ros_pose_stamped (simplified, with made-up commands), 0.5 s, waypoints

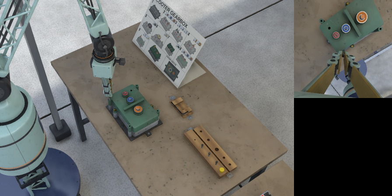R 464 -131 147, 0 0 -100, -66 -75 0, 7. Camera 6 -1146 1547, 33 50 -80, 84 -55 0
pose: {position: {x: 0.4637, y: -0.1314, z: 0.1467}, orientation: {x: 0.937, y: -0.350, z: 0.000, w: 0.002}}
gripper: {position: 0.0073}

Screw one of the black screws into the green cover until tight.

pose: {position: {x: 0.4639, y: -0.1315, z: 0.1364}, orientation: {x: 0.937, y: -0.350, z: 0.000, w: 0.002}}
gripper: {position: 0.0000}
